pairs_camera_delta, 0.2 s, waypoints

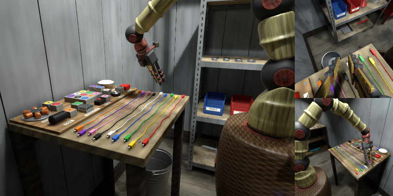R 62 -97 1038, 43 68 59, 65 22 -73, 25. Base. Camera 310, 0 -95 -31

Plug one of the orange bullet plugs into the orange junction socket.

position x=-47 y=+3 z=+1 rotation rx=+0.9 ry=-6.6 rz=-7.0 | base forward=+0 left=+0 turn_left=+0.0
